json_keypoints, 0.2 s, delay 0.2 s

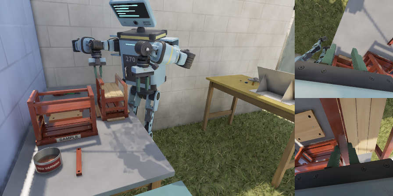R 434 -76 1087, 16 21 -97, -79 61 1, 21. L 529 340 1105, 0 1 -100, 90 -45 -1, 42. Base. Camera 1276 792 1402, -81 -45 -37, -50 86 4
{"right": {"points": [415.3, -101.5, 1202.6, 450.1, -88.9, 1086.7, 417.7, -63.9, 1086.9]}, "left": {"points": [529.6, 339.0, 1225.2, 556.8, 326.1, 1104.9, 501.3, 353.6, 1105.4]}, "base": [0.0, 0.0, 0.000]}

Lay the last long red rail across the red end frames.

{"right": {"points": [415.3, -101.5, 1192.3, 441.9, -82.5, 1076.4, 426.1, -70.3, 1076.5]}, "left": {"points": [529.5, 338.9, 1225.3, 556.7, 326.0, 1105.1, 501.3, 353.6, 1105.5]}, "base": [0.0, -0.1, 0.000]}
